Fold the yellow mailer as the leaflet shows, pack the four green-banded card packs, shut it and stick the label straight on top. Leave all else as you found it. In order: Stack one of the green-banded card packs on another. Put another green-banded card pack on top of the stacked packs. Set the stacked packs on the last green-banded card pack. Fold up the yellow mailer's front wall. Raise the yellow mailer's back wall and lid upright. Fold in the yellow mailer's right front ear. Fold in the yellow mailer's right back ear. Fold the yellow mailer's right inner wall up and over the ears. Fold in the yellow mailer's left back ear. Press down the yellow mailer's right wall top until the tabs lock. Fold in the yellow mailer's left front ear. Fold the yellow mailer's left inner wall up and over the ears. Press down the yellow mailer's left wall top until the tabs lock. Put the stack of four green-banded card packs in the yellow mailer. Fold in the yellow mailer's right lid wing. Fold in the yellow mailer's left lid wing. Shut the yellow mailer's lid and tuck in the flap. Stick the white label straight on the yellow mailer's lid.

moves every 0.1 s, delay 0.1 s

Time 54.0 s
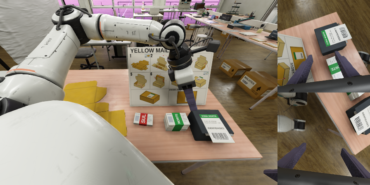C544 R572579246510599512566484574110e593475179 L557575316548587488479498402069e451516340 E542544

hold
hold
B500500499
B497500492
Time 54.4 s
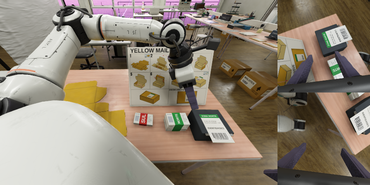C544 R572579246510599512566484574110e593475179 L558575316548587487478498402069e451517340 E542544

B492500479
B487500464
B482501451
R500500499 L501500499 B479501441
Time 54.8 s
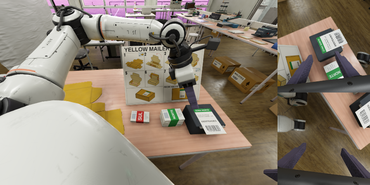C544 R572579246510599512566484574110e594475182 L558575316548587487478498402069e450517340 E542544

B476502434
B475502430
B474502430
B476501433
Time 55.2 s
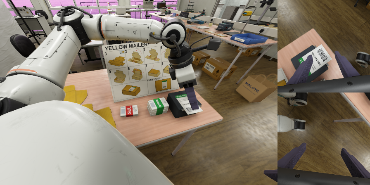C544 R572579246510599512566484574110e594475183 L558575316548587487478498402069e449517340 E542544

B478501439
B482501448
B486501460
B491500475
